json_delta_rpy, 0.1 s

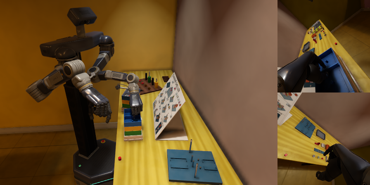R 546 -503 336, 3 -24 -97, 99 14 -1, 39, tips 15 9 124, 15 84 125, 6 43 74, -10 40 66, -22 39 60. L 525 -167 134, 4 -7 -100, -57 81 -8, 5, tips 15 -32 125, 15 -62 126, 6 -43 74, -10 -40 66, -22 -40 59. Base. Camera 998 -1000 795, -41 79 -46, 89 45 -2

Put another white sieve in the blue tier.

{"right": {"position": {"x": -2.6, "y": 15.2, "z": -5.0}, "rotation": {"roll": 0.6, "pitch": 0.1, "yaw": 1.2}, "grip": 0.48, "thumb": {"thumb_x": 0.0, "thumb_y": -1.0, "thumb_z": 0.0}}, "left": {"position": {"x": -0.2, "y": 2.7, "z": 8.2}, "rotation": {"roll": 0.0, "pitch": 0.0, "yaw": 0.5}}}
